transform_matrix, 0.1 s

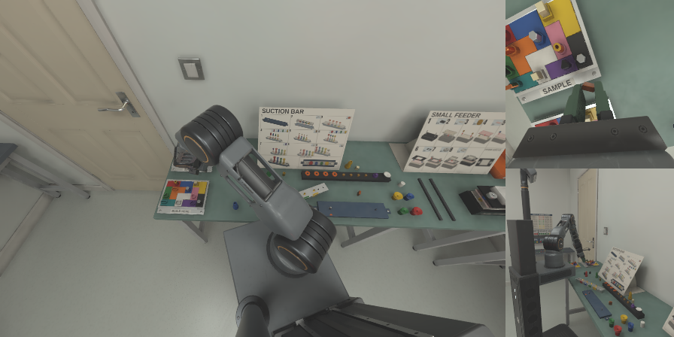R 524 231 79, 34 -20 -92, -50 -87 1, 18. Base. Camera 7 146 785, 52 -16 -84, -30 -95 0
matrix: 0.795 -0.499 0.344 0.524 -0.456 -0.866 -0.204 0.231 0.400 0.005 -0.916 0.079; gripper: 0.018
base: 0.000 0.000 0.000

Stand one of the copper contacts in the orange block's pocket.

matrix: 0.885 -0.275 0.375 0.495 -0.250 -0.961 -0.114 0.294 0.392 0.006 -0.920 0.076; gripper: 0.000
